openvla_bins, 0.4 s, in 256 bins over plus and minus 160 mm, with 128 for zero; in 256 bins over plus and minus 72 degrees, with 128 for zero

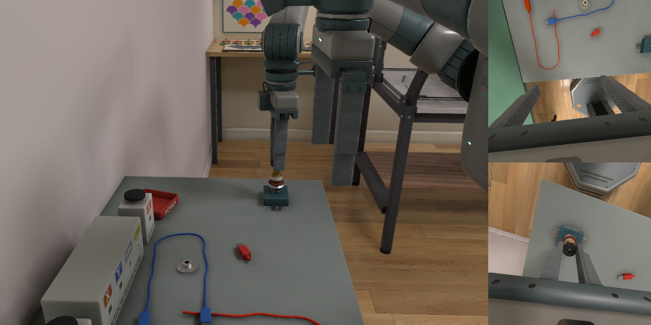R 74 -2 970, -1 92 40, 14 40 -91, 26. L 117 -12 601, -1 92 40, -3 -40 91, 128. Camera 483, 1 -92 -40

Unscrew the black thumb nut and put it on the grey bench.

128 128 128 129 51 95 33 128 128 128 128 128 128 255
